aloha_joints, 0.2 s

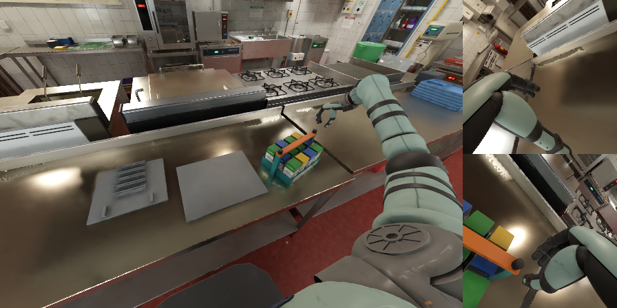R joints 33 72 4 59 102 -93 3, 488 -629 197, -6 -1 -100, 100 4 -6, 23, tips 12 21 105, 18 57 106, 4 56 105. L joints 130 113 -113 110 -133 95 -148, 419 503 336, 0 0 -100, -77 -64 0, 81, tips 13 10 103, 18 -89 104, 3 -90 105. Torso joints 296. Base. Head -22 41. Camera 107 -31 568, 65 -28 -71, -37 -93 3
[2.270, 1.965, -1.965, 1.928, -2.314, 1.656, -2.578, 1.00, 0.013, 0.010, 0.103, 0.018, -0.089, 0.104, 0.003, -0.090, 0.105, 0.578, 1.265, 0.074, 1.022, 1.777, -1.624, 0.058, 0.28, 0.012, 0.021, 0.105, 0.018, 0.057, 0.106, 0.004, 0.056, 0.105, 0.296, 0.000, 0.000, 0.000, -0.384, 0.716]

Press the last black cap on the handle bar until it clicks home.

[2.269, 1.965, -1.966, 1.927, -2.313, 1.655, -2.578, 1.00, 0.013, 0.010, 0.103, 0.018, -0.089, 0.104, 0.003, -0.090, 0.105, 0.582, 1.265, 0.072, 1.020, 1.777, -1.627, 0.059, 0.32, 0.013, 0.019, 0.105, 0.018, 0.059, 0.106, 0.004, 0.059, 0.105, 0.296, 0.000, 0.000, 0.000, -0.381, 0.716]
